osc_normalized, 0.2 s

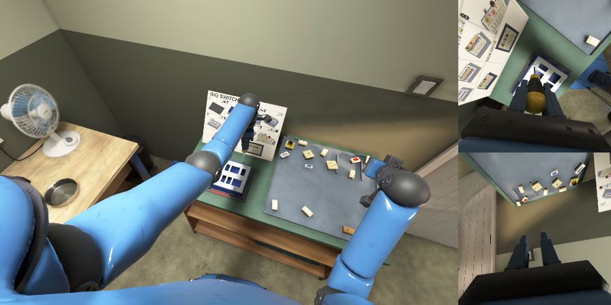R 542 -359 409, 75 -23 -62, 29 96 0, 26. L 680 68 236, 0 0 -100, -97 -26 0, 30. Base. Camera 103 15 945, 58 13 -80, 21 -98 0

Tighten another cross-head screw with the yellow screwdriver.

[0.000, 0.000, 0.000, 0.000, 0.000, 0.000, 0.44, 0.001, 0.004, -0.055, 0.001, -0.004, -0.195, 0.99, 0.000, 0.000, 0.000]
